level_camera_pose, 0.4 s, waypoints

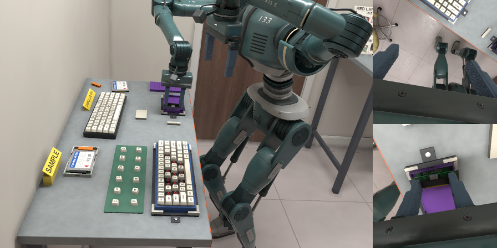R 10 621 1219, -4 100 1, -100 -4 -8, 43. L 118 341 919, 0 100 0, -39 0 92, 110. Base. Camera 667, 5 50 86, 100 -9 0
R502655555496600501400496492043 L530585480500600500461500592110 B500500500

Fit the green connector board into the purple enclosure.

R502657555496600501400496492039 L529585480 B499500500
